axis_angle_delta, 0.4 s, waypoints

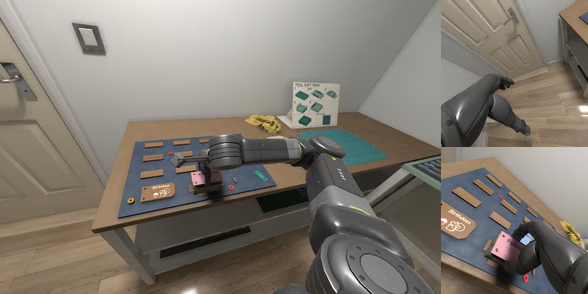R 435 -254 67, 1 0 -100, 93 -36 1, 53, tips 14 11 124, 23 79 126, 6 79 125, -10 43 56, -22 42 51. L 404 450 289, 0 0 -100, -100 0 0, 96, tips 15 12 123, 21 -106 124, 4 -106 125, -13 -107 122, -28 -104 102. Base. Head -38 30. Camera 152 -54 470, 59 -53 -61, -60 -79 11

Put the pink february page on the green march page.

right position: 0.0 0.0 -0.4; gripper: 3.8; thumb: 0.2 1.9 -0.2; index: -0.1 -1.0 -0.1; middle: 0.0 -0.8 -0.1; ring: 0.0 -0.1 0.0; little: 0.1 -0.1 0.1
left position: 0.0 0.0 0.0
